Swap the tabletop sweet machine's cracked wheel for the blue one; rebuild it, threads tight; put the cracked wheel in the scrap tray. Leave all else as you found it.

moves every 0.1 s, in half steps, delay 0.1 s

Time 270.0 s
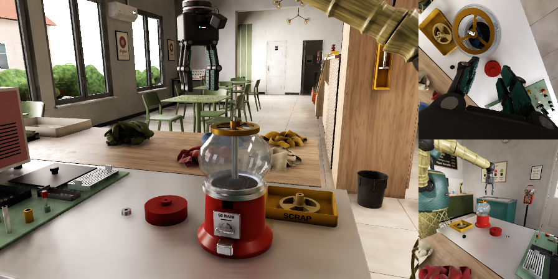C514 R490510430500600500408500460048e564431523

R411538540501468501500
R411544540501468501500
R415550539500468503500
R420556537500468503500
R421562536500468503500e469556485
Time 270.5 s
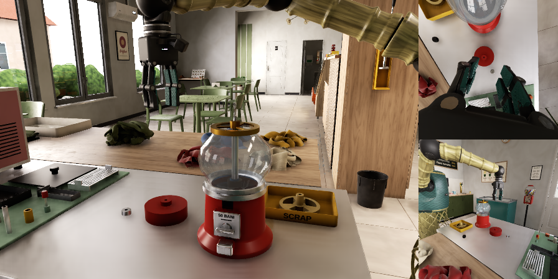C514 R467521441501600500424500435048e556443520

R426570532500468503500e468562484
R433578531500468503500e469562482
R440582527501468501500e472562479
R447586523501468501500
R453594520500468503500
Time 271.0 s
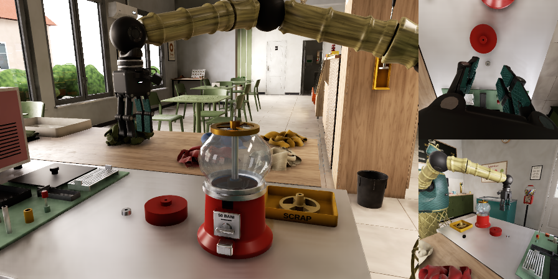C514 R448541449501600500447501415048e547459515

R458598517500468503500
R467600515500468503500
R474602511500470503500e482568484
R480604508500474503500e483570485
R486604505499478501500e486566483
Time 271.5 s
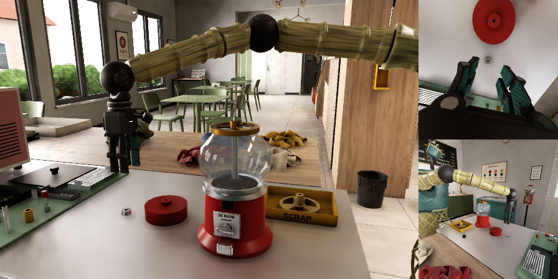C514 R439567454500600500473500404048e542476509

R491596503500486500500e491558481
R497584500501492501500
R499560499
R500540500500498503500
R501524499
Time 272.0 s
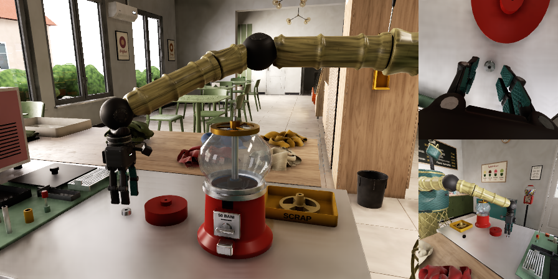C514 R437589455500600500482500402048e539490504

R501512499
R500504497
hold
R501500499
hold
hold
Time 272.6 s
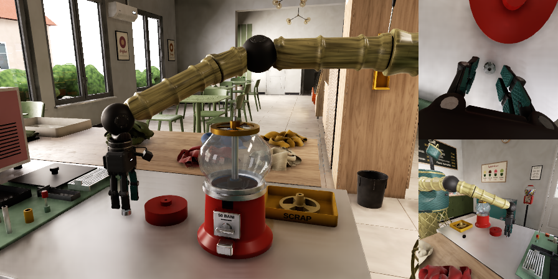C514 R437591455500600500483500401048e539492504

R500508497
R500518494
R502524496
R501522499
R501516499
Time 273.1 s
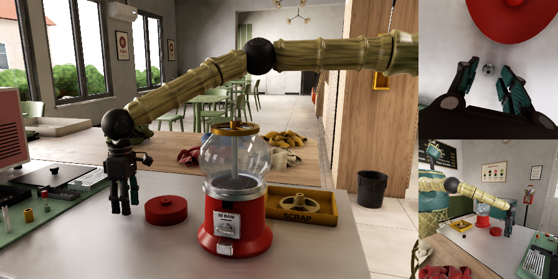C514 R437595454500600500483500401048e538494502

R501510499
hold
R500500500
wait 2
R500500500500500500464
hold
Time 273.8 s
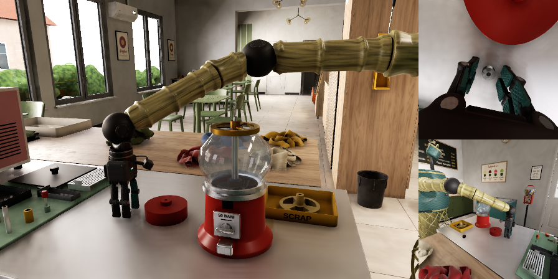C514 R437597454500600500483500401048e538495502

R501498499
hold
hold
hold
R500496500
R500486500
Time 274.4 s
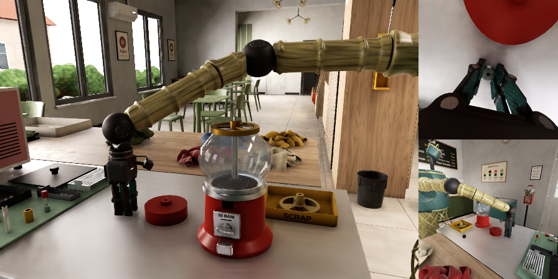C514 R437598454500600500483500401022e538495502

R501472499
R506446497e502476517
R513424493500498500500
R527412488500492500500
R542408480501484499500
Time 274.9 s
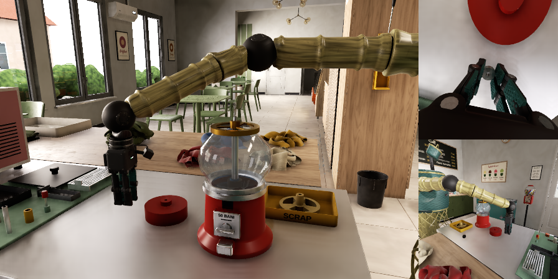C514 R438587453499600500483500401022e539489506

R553412475500476497500e517440539
R556416472500470497500e519446537
R559420472500466497500e523444536
R563422471500464497500e523448533
R565422469500462497500e523456533
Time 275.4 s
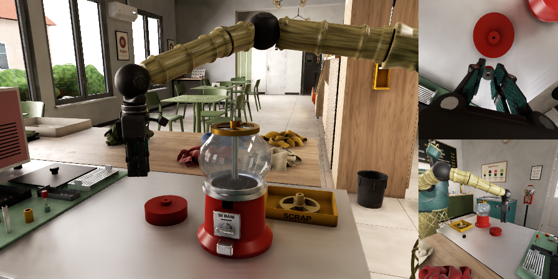C514 R451564447499600500506500400022e544472516

R567424469500462497500
R567426469500464497500
R567426467499464499500
R569428468501462499500e521464522
R569428468501462499500e519468518
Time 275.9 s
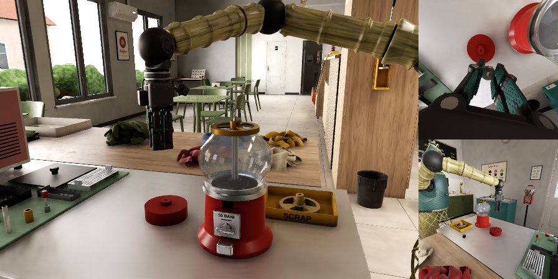C514 R469544439499600500539500408022e551460524

R570428467500462497500e519466515
R570430467500464497500e518468513
R570430467500464497500e518468510
R570430467500464497500e517468506
R572432465500464497500e515470505
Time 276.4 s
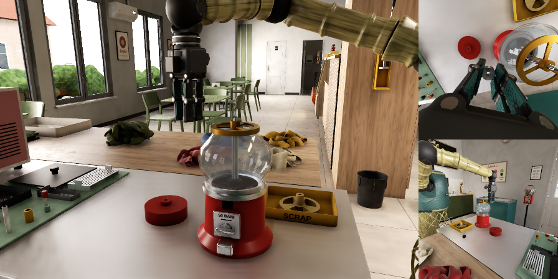C514 R488525431499600500568501427022e556450529

R573432464500466500500e514470503
R573442464501474499500e513472499
R569450465500482497500
R556474472500490497500
R542496480
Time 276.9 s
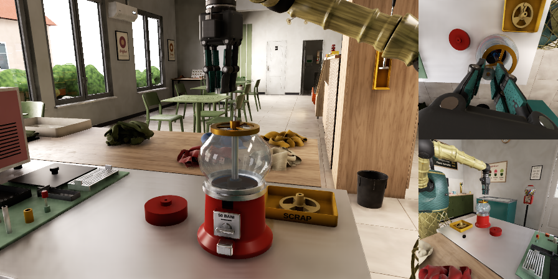C514 R507508422499600500585501447022e560442529

R523518489499498499500
R507526496
R501524499
R501514499
hold
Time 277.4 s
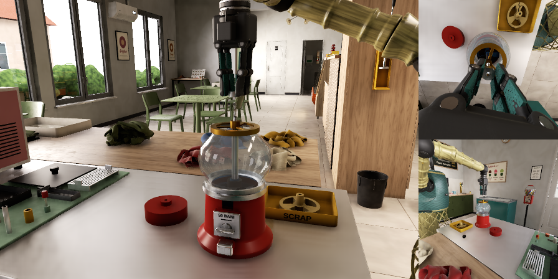C514 R512512420500600500586500449022e560442529

R501500499
hold
hold
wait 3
R500502497
R500506497
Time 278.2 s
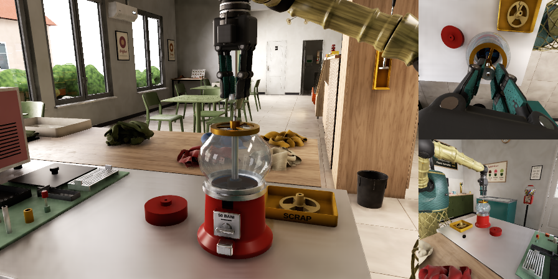C514 R512512419500600500586500449022e560443529

R500508500
R500510500
R500510500e494510500
R501510499
R501510499
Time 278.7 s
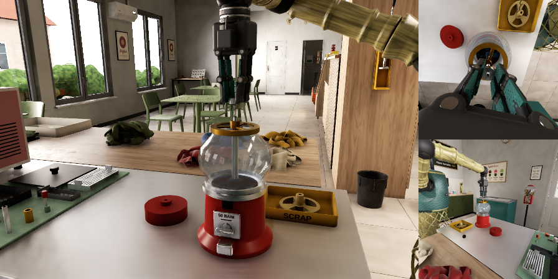C514 R512515419500600500586500449022e559444529

R501510499
R501510499
R500510500
R500510500
R500510500
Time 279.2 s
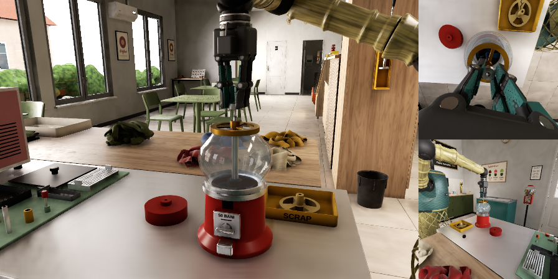C514 R512518419500600500586500449022e559445529

R501510499
R501510499
R501510499
R500510500
R500510500
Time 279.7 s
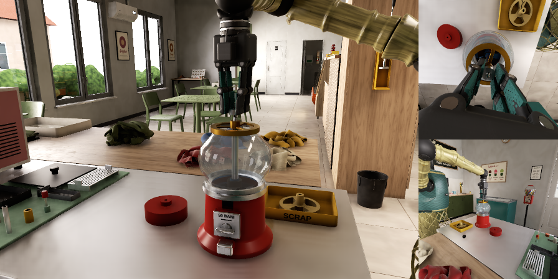C514 R512521419500600500586500449022e558446529

R501510499
R501510499
R501508499
hold
R501498499
hold
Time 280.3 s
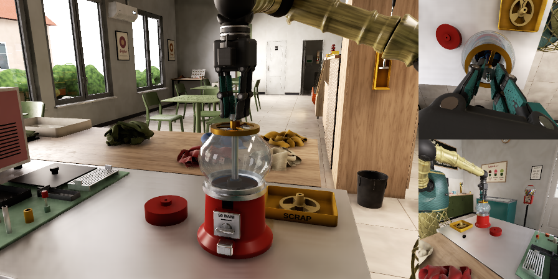C514 R512523419500600500586500449022e558447529

hold
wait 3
R500500497500544500500
R500500497500586500500e506476489
R500500497501602501500
R500500497501606501500e509472489
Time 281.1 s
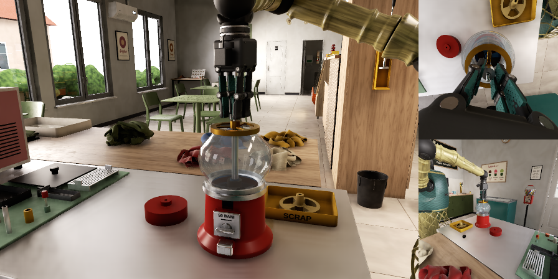C514 R512523419500600500566500425022e559444528

R499500499500606500500
R499500499500606500500e509470486
R499500499501604501500
R499500499501606501500e510466485
R500500500501606501500
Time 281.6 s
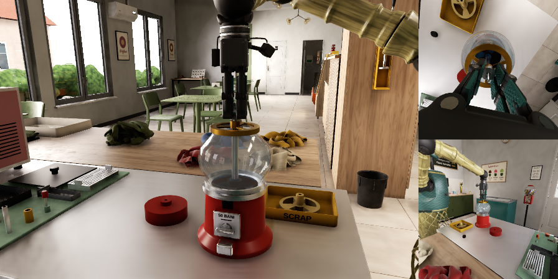C514 R512523419500600500474500403022e562435525

R500500500500606500500e513464479
R500500500501606499500e513464476
R501500499503606500500
R501500499503610500500e515458472
R501500499503610500500
